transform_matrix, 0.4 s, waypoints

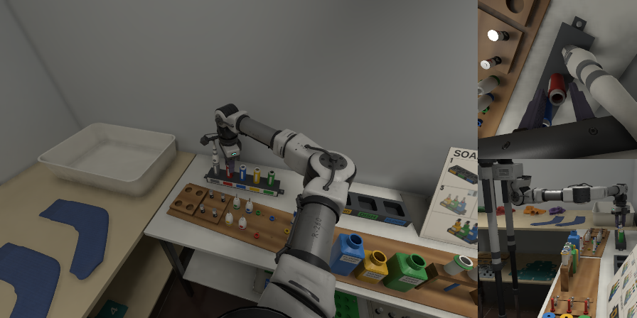R 820 164 890, 2 0 -100, 85 52 1, 37. Base. Camera 253 16 1426, 75 15 -65, 19 -98 0
matrix: -0.521 0.853 0.016 0.820 0.854 0.521 0.000 0.164 -0.008 0.014 -1.000 0.890; gripper: 0.037
base: 0.000 0.000 0.000

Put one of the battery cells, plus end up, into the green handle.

matrix: -0.521 0.853 0.016 0.816 0.853 0.521 0.000 0.161 -0.009 0.014 -1.000 0.917
